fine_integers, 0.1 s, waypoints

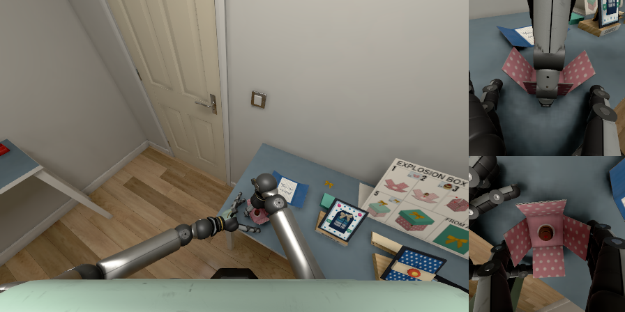R 429 -110 52, 1 0 -100, 39 -92 0, 110, tips 0 -62 149, 23 65 149, 0 65 149, -23 65 149. L 412 -70 29, 38 -84 -38, -92 -40 -4, 126, tips 0 76 145, 23 -103 129, 0 -74 147, -23 -102 129. Base. Head 0 50. Camera 130 1 797, 64 0 -77, 0 -100 0
42942,-11023,5161,-30760,-6303,-95,10965,0,-6199,14898,2303,6523,14879,0,6536,14878,-2303,6540,14893,41164,-6984,2862,18393,-12396,12625,12610,0,7627,14524,2303,-10252,12894,0,-7420,14659,-2303,-10231,12924,0,0,0,24,8744

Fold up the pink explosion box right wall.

42961,-11033,5161,-30837,-6235,13,9695,0,-5334,14939,2303,6012,14929,0,6233,14931,-2303,6030,14920,41910,-8811,2704,18411,-12405,12616,12610,0,7613,14531,2303,-10223,12909,0,-7394,14693,-2303,-10217,12949,-3,3,3,143,8748
